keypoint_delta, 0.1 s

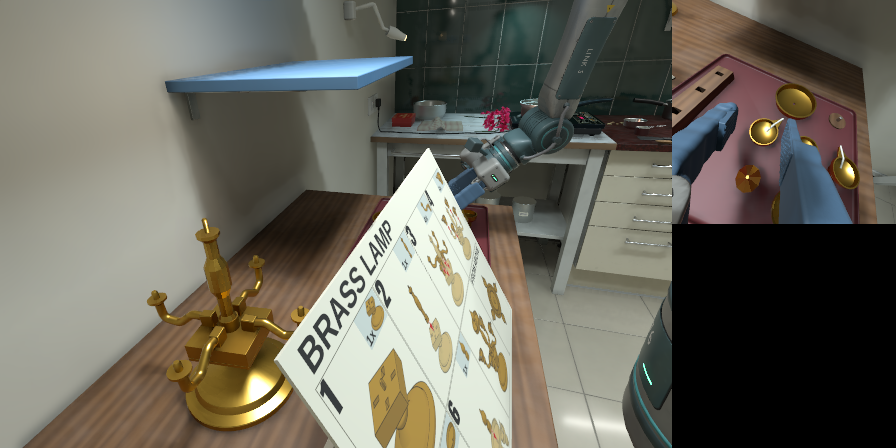R 213 334 745, -76 64 13, 16 0 99, 56. Base. Camera 412, -2 45 89, 100 5 0

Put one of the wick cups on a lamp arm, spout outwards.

R491518499500500502501499502 B500500500
